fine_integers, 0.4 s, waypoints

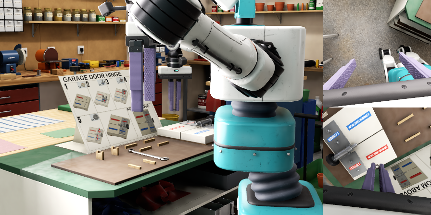R 329 -653 120, 1 0 -100, 93 36 1, 12. L 280 220 283, 0 0 -100, 0 -100 0, 128. Base. Camera 85 1201 437, 16 -97 -17, -99 -16 0
32886,-65349,11986,17818,25837,69,1204,27990,21994,28319,31407,0,-3,12800,0,0,0

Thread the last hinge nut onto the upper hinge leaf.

28784,-71720,11203,14188,27983,-5,32,27998,21982,28323,31415,0,-2,12800,-14,0,4
